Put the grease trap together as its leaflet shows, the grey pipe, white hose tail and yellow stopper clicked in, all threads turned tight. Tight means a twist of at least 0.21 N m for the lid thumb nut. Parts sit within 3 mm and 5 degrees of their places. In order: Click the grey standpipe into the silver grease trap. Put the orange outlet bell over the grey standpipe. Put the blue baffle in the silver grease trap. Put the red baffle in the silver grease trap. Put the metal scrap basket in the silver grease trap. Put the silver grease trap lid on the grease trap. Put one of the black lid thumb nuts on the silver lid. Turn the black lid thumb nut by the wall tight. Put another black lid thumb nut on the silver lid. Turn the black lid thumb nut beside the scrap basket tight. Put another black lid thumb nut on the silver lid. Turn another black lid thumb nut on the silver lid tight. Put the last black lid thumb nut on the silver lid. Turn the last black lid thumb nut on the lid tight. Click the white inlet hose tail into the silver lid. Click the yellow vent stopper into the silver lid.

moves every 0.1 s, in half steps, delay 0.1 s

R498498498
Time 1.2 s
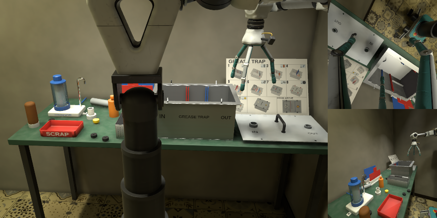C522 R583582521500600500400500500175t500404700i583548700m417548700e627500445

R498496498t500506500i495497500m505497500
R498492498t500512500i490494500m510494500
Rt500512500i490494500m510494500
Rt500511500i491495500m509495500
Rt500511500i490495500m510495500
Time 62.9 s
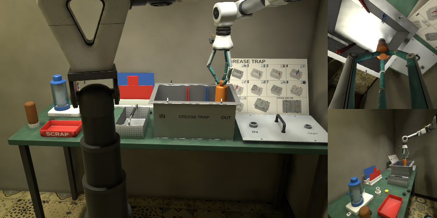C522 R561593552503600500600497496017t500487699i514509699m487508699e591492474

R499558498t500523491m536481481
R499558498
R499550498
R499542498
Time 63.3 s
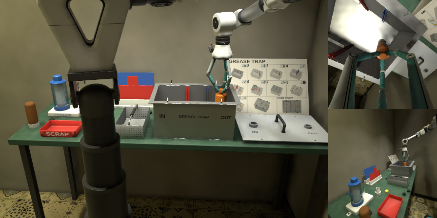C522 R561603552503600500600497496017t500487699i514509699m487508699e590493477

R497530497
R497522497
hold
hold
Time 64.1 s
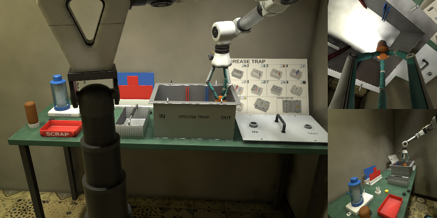C522 R561610552503600500600497496017t500487699i514509699m487508699e590494480

Rt500501500i500500501m500500501
Rt500499500i501500500m499500500
Rt500499500i501501500m499501500
Rt500498499i501501499m499501499
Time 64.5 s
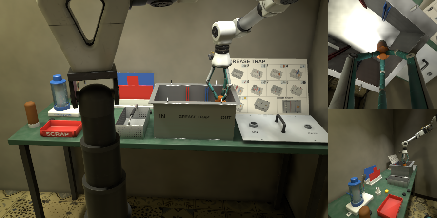C522 R561610552503600500600497496021t500486699i516510700m485509700e590494480

Rt500498500i502501500m498501500
Rt500490500i507503500m493504500
Ri505503500m494503500
Ri503502500
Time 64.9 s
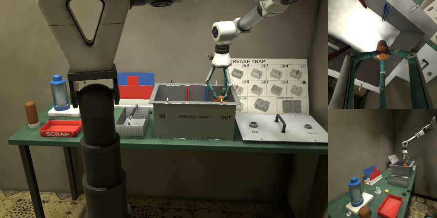C522 R561611552503600500600497496028t500481699i519511700m482511700e590494480

R499494498
R499478498
R497458497
R496426499
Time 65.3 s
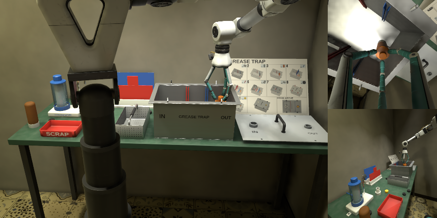C522 R561610552503600500600497496038t500474699i522513700m478513699e590494480

R491408502500504500500t500502501i497498500m502498500
R466414524499522502500t500504501i496497500m504497500
R439438547499542504500t500504500i496497500m504497500
R413466571498560506500t500504499i496497499m504498499
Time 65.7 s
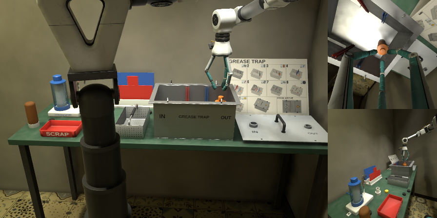C522 R560597553503600500600497492033t500477700i519511700m480511699e591492476

R402484582498570508500t500512496i486492495m514492495
R395492584498574508500t500503499i496498499m504498499
R395496584498576508500t500507498i491495497m510494497
R395496584498576508500t500494502i508505503m492504503
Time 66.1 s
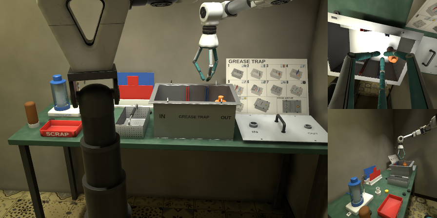C522 R542593569498600499587501450013t500485697i510506697m490506697e585496497

R395496584500576508500t500495502e452514595
R395494582500574506500m492505503
R395494582502574507500
R393494582502574507500
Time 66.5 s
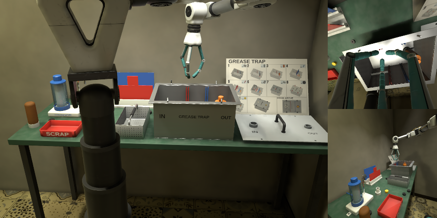C522 R526592582493600499561503421025t500481699i516510699m484509699e578498510

R393496582504576507500
R393494582504576507500
R393494582505576505500
R393494582505574505500
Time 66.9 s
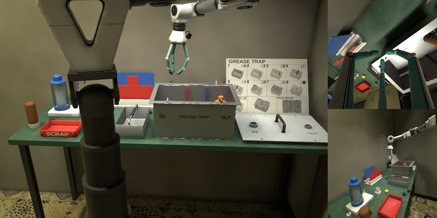C522 R506592600490599505515506401026t500481699i517510700m483510700e564501528

R393494582507574506500e417502572
R393494582507576506500e412500568
R394494580509576505500e407502565
R392494579509576505500
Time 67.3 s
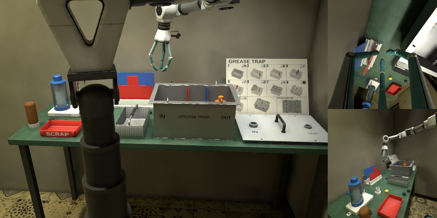C522 R490592613490599511476508403026t500481699i517510700m483510700e553501538

R390494581510574503500
R392494581510574503500
R392496581508574502500
R398500575507572504500
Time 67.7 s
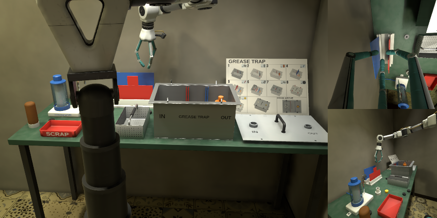C522 R472591629495598519436511424026t500481699i517510700m483510700e534502549

R408504567507564504500
R437518546508544502500
R464526525506526500500
R488524507
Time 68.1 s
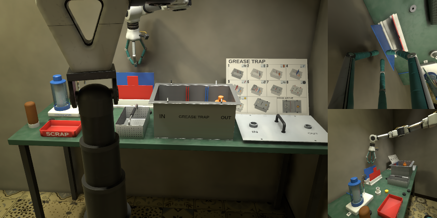C522 R457592642501597522412511454026t500481699i517510700m483510700e510504555

hold
hold
hold
hold
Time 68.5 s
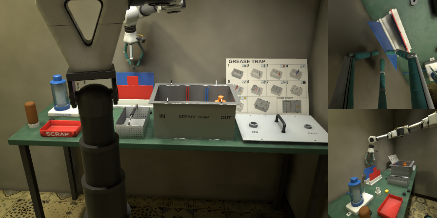C522 R456596643502597524410512458026t500481699i517510700m483510700e507506556

hold
R499496498
hold
hold
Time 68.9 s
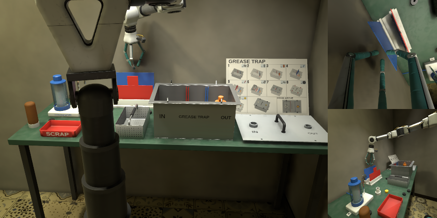C522 R456596643502597524410512458026t500481699i517510700m483510700e507506556

R497512495
R497530495
R497546495
R499548496
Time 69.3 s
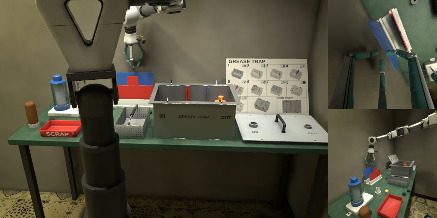C522 R455598643502597524410512458026t500481699i517510700m483510700e507507556

R499546496
R499538496
R497526495
hold
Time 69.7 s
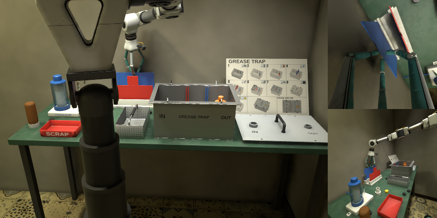C522 R455606643502597524410512458026t500481699i517510700m483510700e504511555

hold
Rt500502500i498498500m503498500
Rt500505500i496497500m505497500
Ri496497500
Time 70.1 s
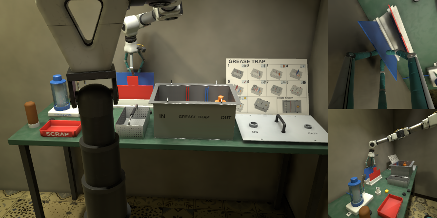C522 R455608643502597524410512458025t500481699i516510700m484509700e504512555

Rt500505500i495498500m505497500
Rt500505500i495498500m505497500
Rt500505500i495498500m505497500
Rt500505500i496497500m505497500
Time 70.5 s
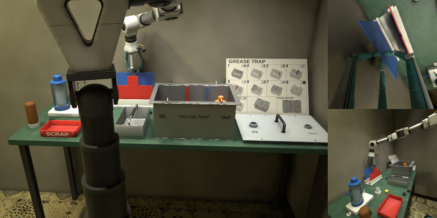C522 R455608643502597524410512458010t500488699i510506700m491505700e504512555

Rt500505500i495497500m505497500
Rt500505500i500500499m505497499
Rt500506500i500500499m504498499
Rt500509496i486491494m513493494
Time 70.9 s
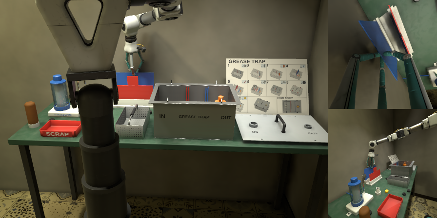C522 R455608643502597524410512458003t500493700i509505700m494503700e504512555

Rt500518491i473484487m525486486
Rt500525486i464479480m534480479
R499496498
Rt500524488
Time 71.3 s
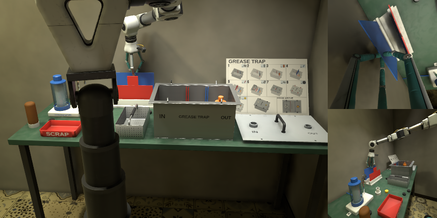C522 R455608643502597524410512458000t500496698i507504699m496502699e504512555

hold
hold
R499480498
R499466498
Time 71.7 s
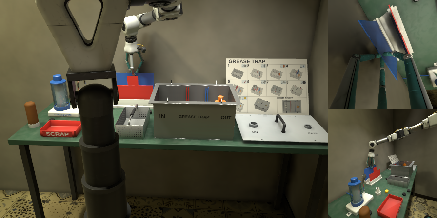C522 R455608643502597524410512458000t500496698i507504699m497502699e504512555

R499450498
R499446496
R499444496
R499442498
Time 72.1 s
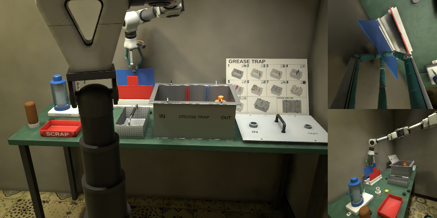C522 R455602643502597524410512458000t500496698i507504699m497502699e506509555

R499428498
R499414496
R497390495
R500374494
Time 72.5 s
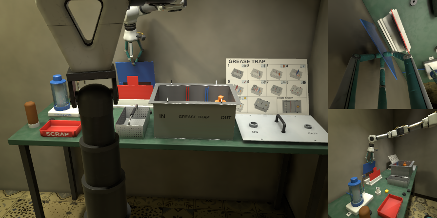C522 R455591643502597524410512458000t500496697i507504699m496502699e509503556

R508364488500496500500
R521366477498490499500
R544384454498478499500
R566408436498468499500
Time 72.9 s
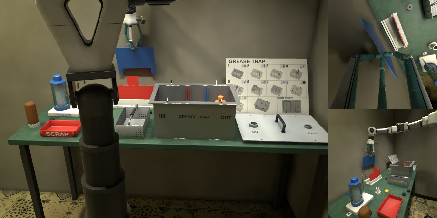C522 R457569642502597524411512456000t500496697i507505699m497502699e514493556

R586440418498460499500
R594466410498456499500e636488447
R597486407498454499500
R596494405498452499500
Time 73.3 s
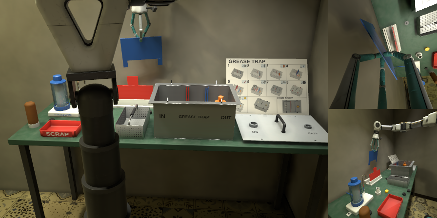C522 R472557628496597524424513436000t500496697i507505699m497502699e541487546

R595498407498452499500
R595498407496454499500
R595498407496454499500
R597496407496454499500
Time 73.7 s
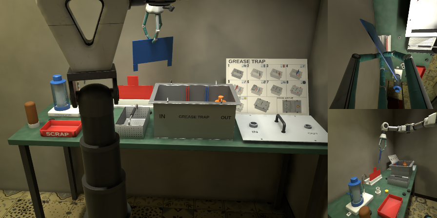C522 R486557613491597522443513419000t500496697i507505699m497502699e556488535

R597496407498452499500
R597496407498452499500
R595496407498452499500
R595496408499454498500
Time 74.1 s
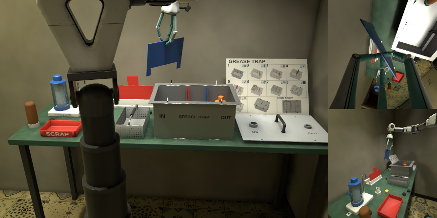C522 R505557595485597517471512405000t500496697i507505699m497502699e576491514

R595498408499454498500
R595498408499454498500
R595496408498452499500
R595496408498452499500
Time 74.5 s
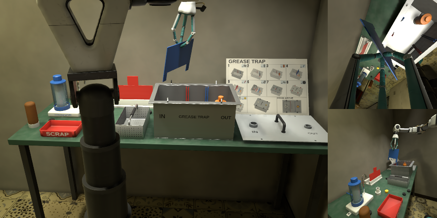C522 R519557581482598513495512401000t500496697i507505699m497502699e584492500

R595496408496452499500
R595498408496454499500e528506396
R589498413498456499500
R581502421498460499500
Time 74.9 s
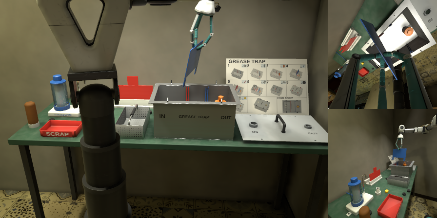C522 R536557565480598506523511403000t500496697i507505699m497502699e590492481

R558512442498470499500
R533524464499482498500
R513524483
hold
